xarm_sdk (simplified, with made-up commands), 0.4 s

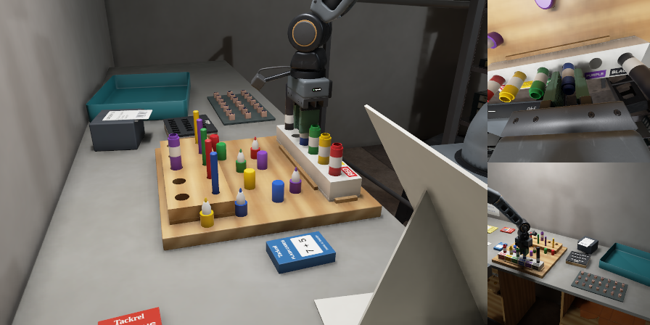R 359 -211 107, 0 0 -100, 6 -100 0, 21. Base. Camera 610 550 386, -14 -90 -42, -99 16 -2
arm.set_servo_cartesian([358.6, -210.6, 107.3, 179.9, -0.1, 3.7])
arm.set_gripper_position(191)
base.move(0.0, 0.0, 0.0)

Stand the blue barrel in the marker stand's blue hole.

arm.set_servo_cartesian([358.5, -210.6, 107.4, 179.9, -0.2, 3.7])
arm.set_gripper_position(326)
